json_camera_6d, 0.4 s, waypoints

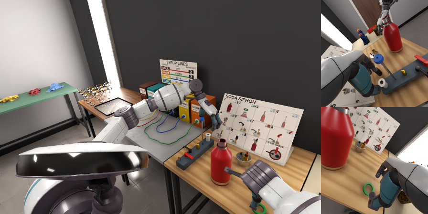R 388 359 679, 11 89 43, 75 -36 55, 35, tips 23 20 141, 23 96 142, 9 54 93. L 290 113 1047, 11 90 43, -66 -26 71, 50, tips 22 -23 153, 30 -93 155, 6 -93 154. Base. Camera 1577, -11 -90 -43
{"right": {"position": [0.388, 0.359, 0.679], "rotation": [-0.652, -0.262, 0.711, 0.750, -0.363, 0.553], "gripper": 0.035, "thumb": [0.023, 0.020, 0.141], "index": [0.023, 0.096, 0.142], "middle": [0.009, 0.054, 0.093]}, "left": {"position": [0.290, 0.113, 1.047], "rotation": [-0.746, 0.362, -0.559, -0.656, -0.260, 0.708], "gripper": 0.050, "thumb": [0.022, -0.023, 0.153], "index": [0.030, -0.093, 0.155], "middle": [0.006, -0.093, 0.154]}, "base": [0.000, 0.000, 0.000]}

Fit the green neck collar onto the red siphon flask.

{"right": {"position": [0.401, 0.413, 0.707], "rotation": [-0.660, -0.268, 0.702, 0.742, -0.378, 0.553], "gripper": 0.035, "thumb": [0.023, 0.020, 0.141], "index": [0.022, 0.097, 0.142], "middle": [0.009, 0.054, 0.093]}, "left": {"position": [0.291, 0.118, 1.049], "rotation": [-0.746, 0.361, -0.559, -0.656, -0.261, 0.708], "gripper": 0.050, "thumb": [0.022, -0.022, 0.153], "index": [0.030, -0.093, 0.154], "middle": [0.006, -0.093, 0.154]}, "base": [0.000, 0.000, 0.000]}
